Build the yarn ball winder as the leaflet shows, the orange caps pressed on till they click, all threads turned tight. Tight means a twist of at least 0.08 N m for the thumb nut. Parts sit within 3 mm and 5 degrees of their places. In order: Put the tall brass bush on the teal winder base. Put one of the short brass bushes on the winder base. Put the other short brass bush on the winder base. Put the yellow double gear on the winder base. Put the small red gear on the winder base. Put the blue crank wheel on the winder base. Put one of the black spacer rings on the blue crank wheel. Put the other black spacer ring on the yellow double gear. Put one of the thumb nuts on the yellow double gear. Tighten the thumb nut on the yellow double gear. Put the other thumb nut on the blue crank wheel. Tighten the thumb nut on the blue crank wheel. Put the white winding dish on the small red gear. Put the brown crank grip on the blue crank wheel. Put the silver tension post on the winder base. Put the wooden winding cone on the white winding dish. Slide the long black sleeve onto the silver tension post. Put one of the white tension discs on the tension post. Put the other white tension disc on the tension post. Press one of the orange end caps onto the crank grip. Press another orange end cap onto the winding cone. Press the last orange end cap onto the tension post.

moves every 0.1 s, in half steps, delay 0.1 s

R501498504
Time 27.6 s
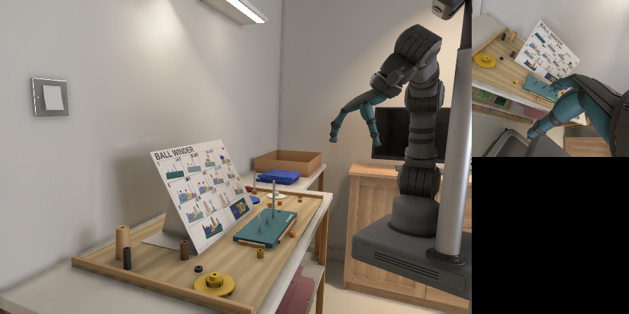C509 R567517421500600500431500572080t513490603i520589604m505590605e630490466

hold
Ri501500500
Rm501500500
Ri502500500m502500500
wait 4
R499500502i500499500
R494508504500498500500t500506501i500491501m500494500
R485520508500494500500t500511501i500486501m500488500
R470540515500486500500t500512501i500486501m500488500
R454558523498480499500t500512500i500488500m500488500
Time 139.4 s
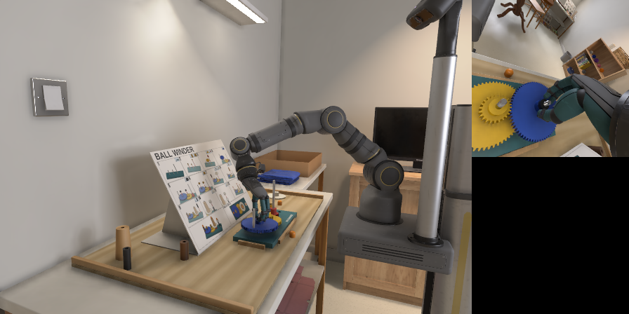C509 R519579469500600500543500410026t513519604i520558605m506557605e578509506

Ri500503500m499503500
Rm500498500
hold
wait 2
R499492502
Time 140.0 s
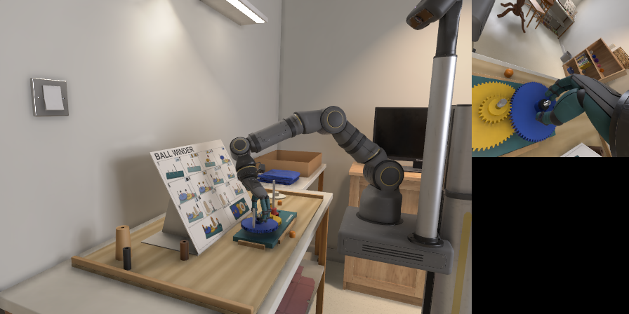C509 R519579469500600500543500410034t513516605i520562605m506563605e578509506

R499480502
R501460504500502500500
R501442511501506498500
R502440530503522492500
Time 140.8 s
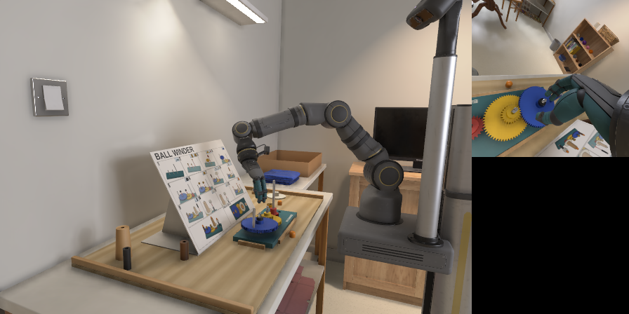C509 R519566479512599504513503401034t513516605i520562605m506563605e583504508

R502478596516576470500
R501476597516576470500
R501478597515576469500
R501478597510576470500
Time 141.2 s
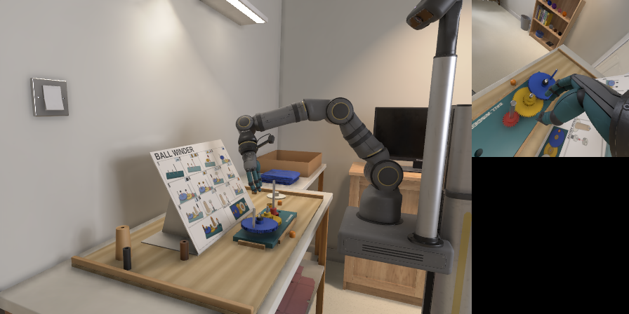C509 R520562497533594503466515407034t513516605i520562605m506563605e587501512

R503478598498576470500e506500521
R504478601489576471500
R504478602484576472500
R504480602482576471500
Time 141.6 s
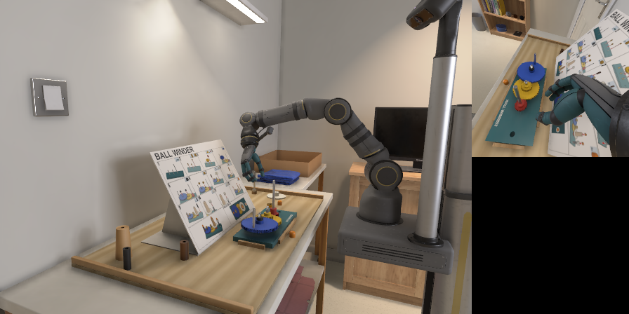C509 R521557514548586481430524433034t513516605i520563605m506563605e588501516

R503482598482578471500
R501484593482578473500
R497486585482576473500
R489490583479576476500
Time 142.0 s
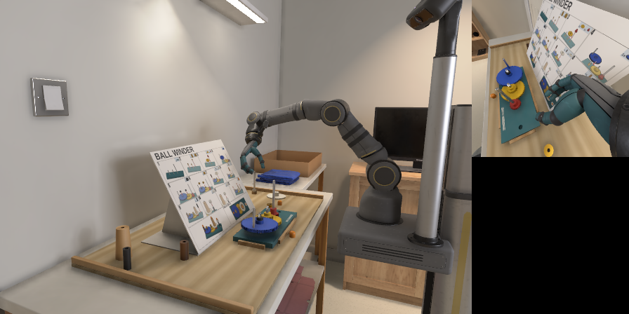C509 R521554531545573448411534471034t513516605i520563605m506563605e588502523

R479492582475576481500
R465498579472576489500
R451504570471576492500
R447510556470574494500
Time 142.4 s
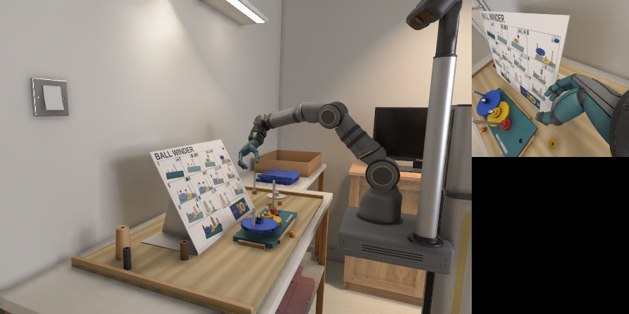C509 R515552545520558421410543509034t513516605i520563605m506563605e588505529

R450514542472566495500
R463520530480550497500
R478526516
R490524505
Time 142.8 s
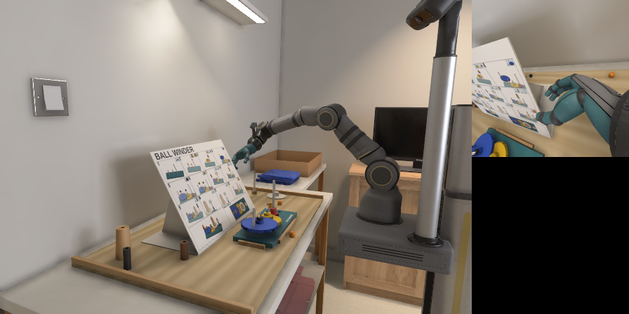C509 R505555552489544411420550534034t513516605i520563605m506563605e588506532

hold
hold
R500500500500500500500
hold
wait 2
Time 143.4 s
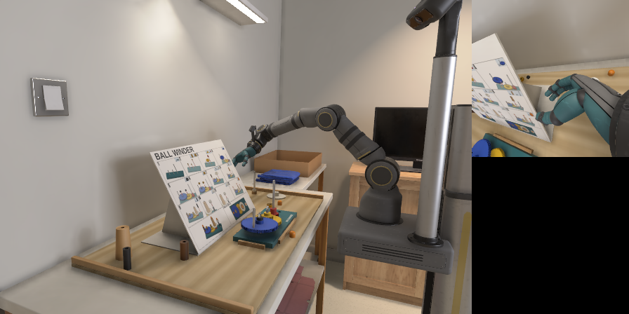C509 R505557553487543411421550536034t513516605i520563605m506563605e587507532

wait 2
R496502492
R493504483
R489506471
R488508466
R487508464
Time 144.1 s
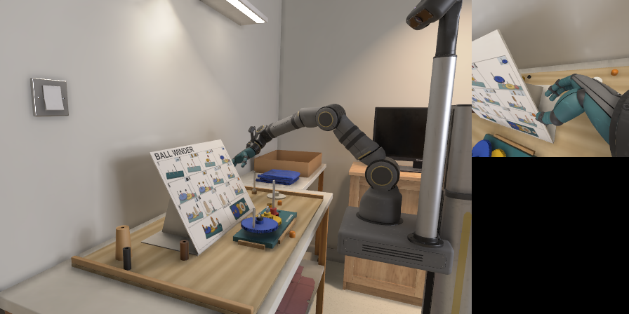C509 R504558550487543411421550536034t513516605i520563605m506563605e587506531

R487508464e494494479
R489506469
R492506474
R495504484
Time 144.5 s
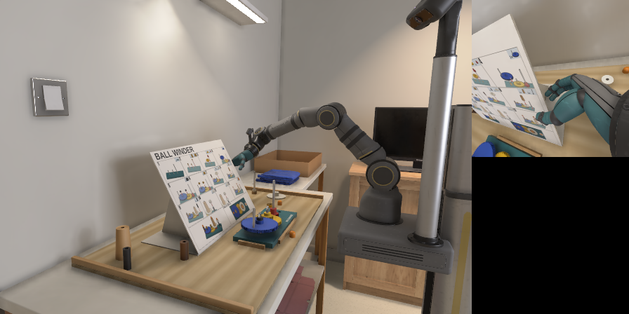C509 R501560543487543411421550535034t513516605i520563605m506563605e587505528

hold
hold
hold
Rt500504500i500498501m500498501
Rt500506500i500496501m500496501
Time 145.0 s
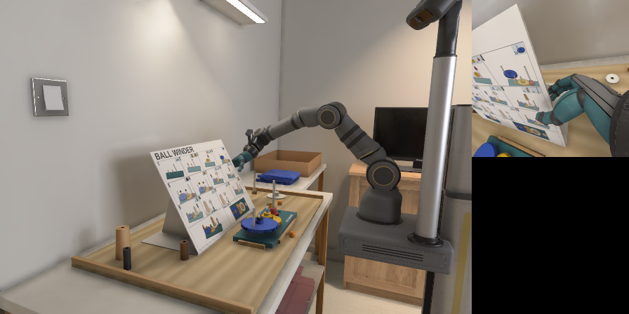C509 R500560541487543411421550536034t513516605i520563605m506563605e587505527

Ri500495500m500495500
Rt500505500i500493500m500494500
Rt500505500i500493500m500494500
Rt500505500i500494500m500495500
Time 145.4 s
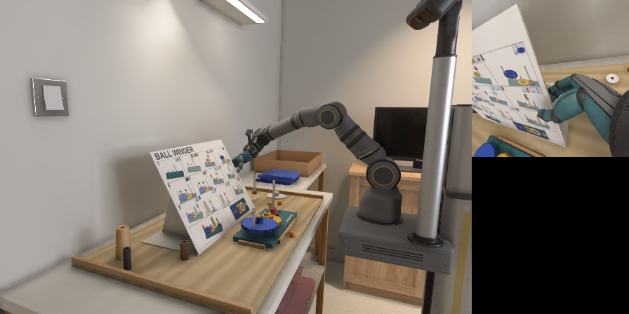C509 R500560541487543411421550536022t513522605i520556606m506557606e587505527

Rt500504500i500493500m500494500
Rt500505500i500493500m500494500
Rt500505500i500493500m500494500
Rt500505500i500493500m500494500
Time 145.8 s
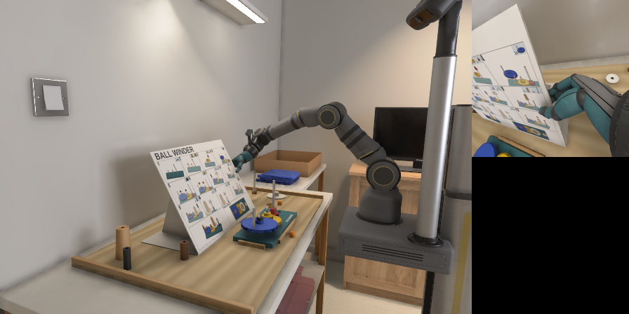C509 R500560541487543411421550536009t513528605i520548606m506550606e587505527

Rt499505499i500494499m500494499
Rt500502499i500497499m500498499
Rt500508497i498496498m499497498
Rt502518493i497491496m499494496
Rt503526488i496487494m499490494
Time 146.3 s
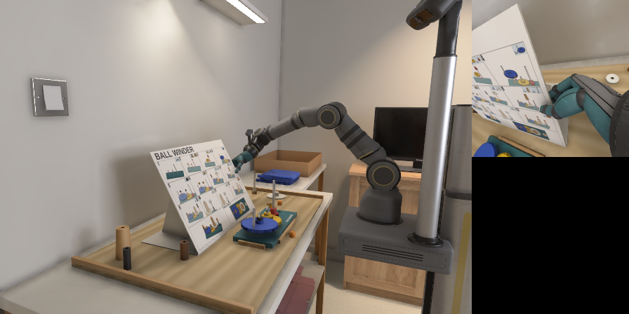C509 R500560541487543411421550536000t513531604i520543605m505544604e587505527

hold
Ri496487494m498490495
hold
hold
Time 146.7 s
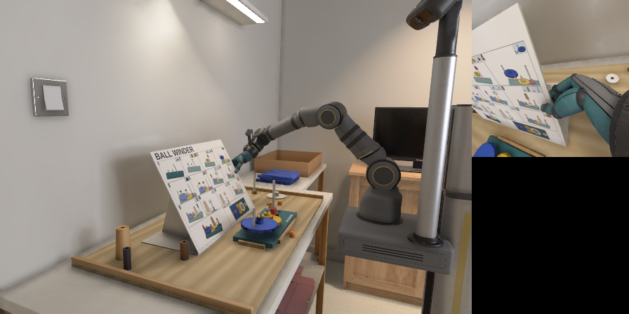C509 R500560541487543411421550536000t513533604i522542605m504543604e587505527

R504498501
R507498504
R513498506
R518498510
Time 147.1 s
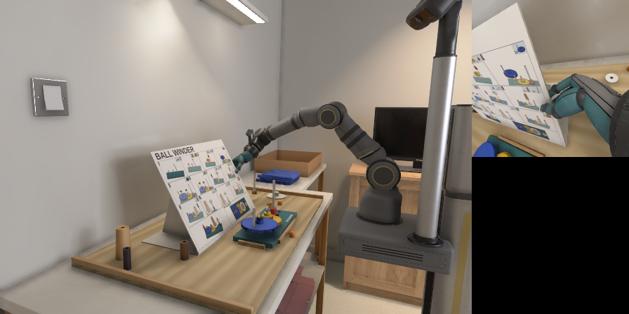C509 R501560541487543411421550536000t513532604i523542605m502542604e587505527

R522498510
R522498510t502525488i493487494m503490494
R518498508
R512498508
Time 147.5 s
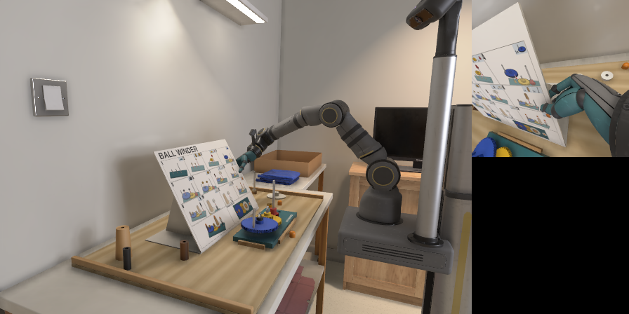C509 R505560543487543411421550536000t513532604i522542605m502542604e589503527

hold
R503498503
R502500501i494486493
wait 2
R503498505
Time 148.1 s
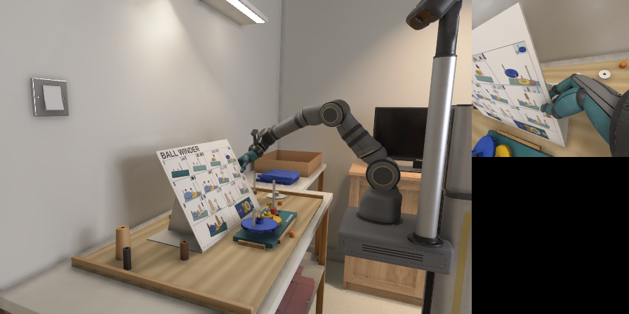C509 R506560543487543411421550536000t513532604i522542605m502542604e589503527

R505498510t502525488i493485492m502489493
R512498521
R518498529m501490494
R521498537m499493496
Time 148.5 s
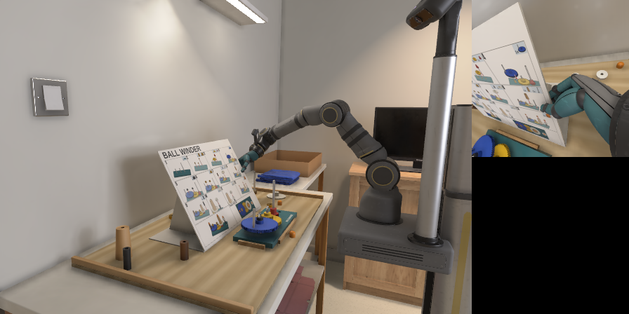C509 R507560546487543411421550536000t513532604i521542605m506542604e589503528

R522500541t501525488m498495497
R521500543
R521498543m500492495
R521500543
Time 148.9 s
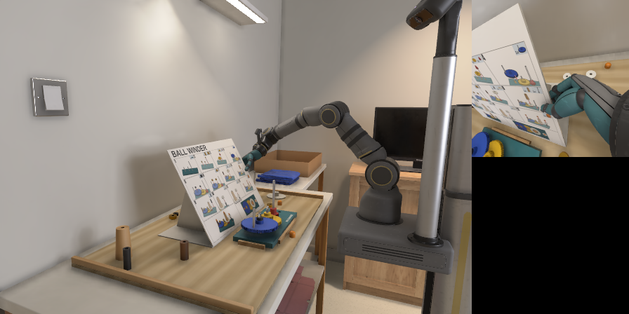C509 R511560553487543411421550536000t512532604i520542605m504543604e590504531

R519500544
R521498545t502525488m498494497
R521498545
R521498545
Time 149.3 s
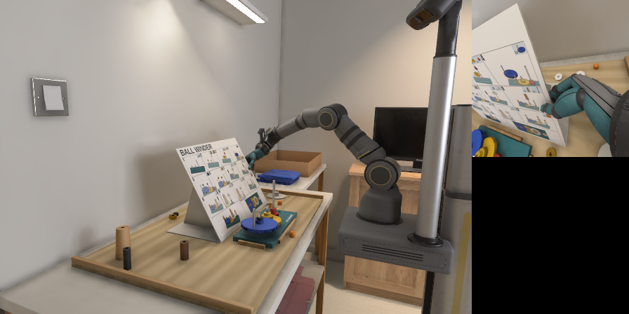C509 R515560561487543411421550536000t513532604i520542605m506542604e590506535

R519500544m499492496
R520500542
R521500543
R520500541
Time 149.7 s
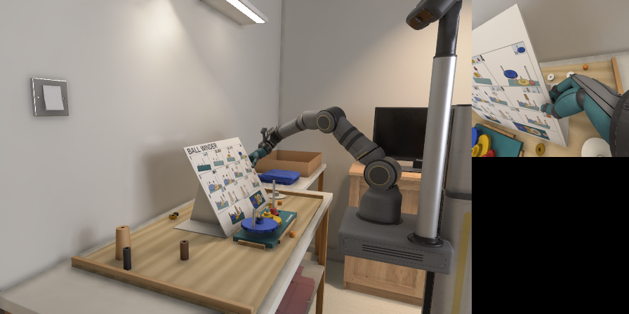C509 R518560569487543411421550536000t513532604i520542605m505542604e590509539

R517500537
R512500527
R508500520
hold
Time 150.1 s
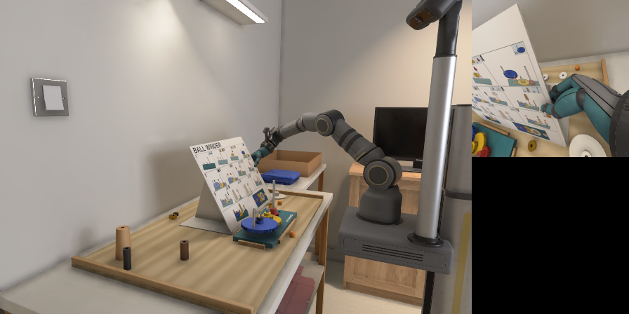C509 R521560575487543411421550536000t513532604i520542605m505542604e590512543

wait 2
Rt502519492i496489495m499494497
Rt500507498i499496499m500498499
Rt500499500i501500500m500501500
Rt500499500i501501500
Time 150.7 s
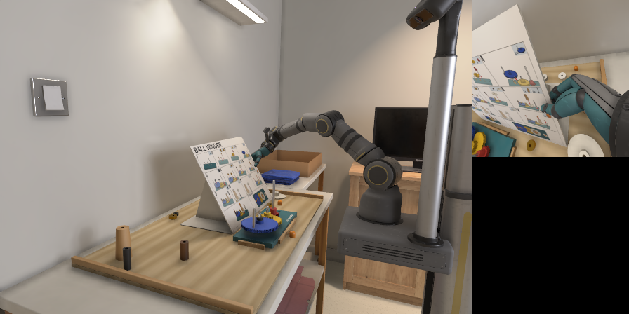C509 R521560576487543411421550536000t512532604i520543606m505543604e590513544

Rt500498500i500502500m500502500
Ri501506501m500503500
Rt500496499i501509499m500507500
Rt500489499i501517498m500512500
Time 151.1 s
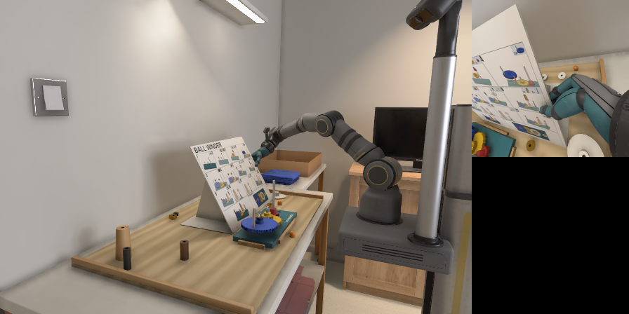C509 R521560576487543411421550536003t513529605i520544606m505546604e590513544

R500498500t500485500i500518499m500516501
Rt500490500
hold
Rt500499500
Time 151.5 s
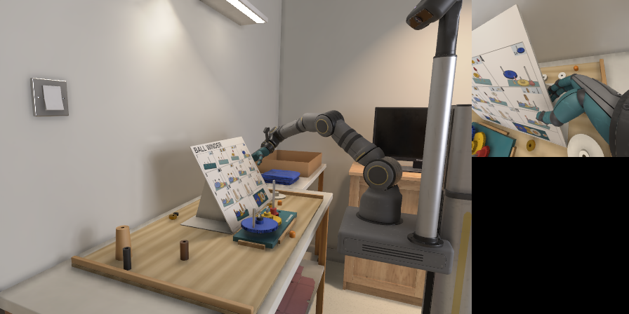C509 R522560576487543411421550536033t513516604i520562605m505561605e590513544

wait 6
R501498503
R504496512
R508494526
R512490540
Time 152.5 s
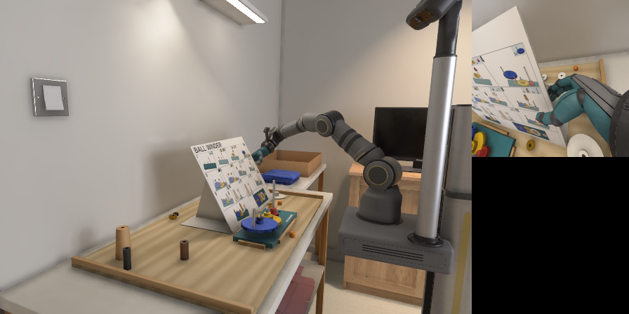C509 R522560577487543411421550536035t513515604i520563605m505563605e590513545

R515488549
R524482548505498497500
R537476540514496496500
R561462518530488491500
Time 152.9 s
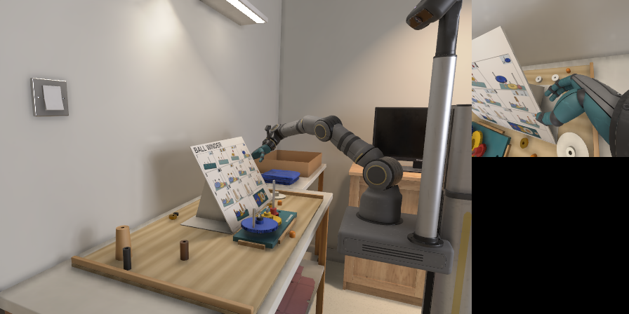C509 R525558585488544411421550536035t513515604i520563605m505563605e591519550

R583450498545480486500
R594444485553476482500e523414425
R592448484551478481500
R570460487541482484500
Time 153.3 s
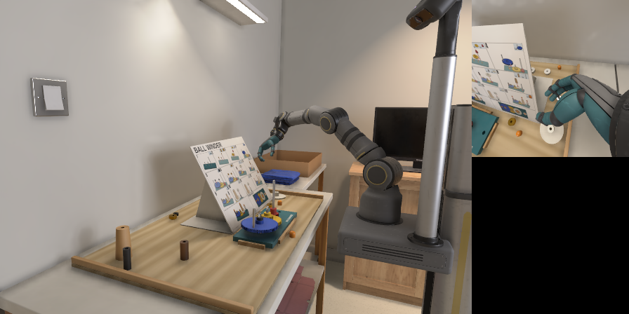C509 R538551587500565424421546540035t513515604i520563605m505563605e595508543

R547474492527488488500
R522488497515492494500
hold
hold
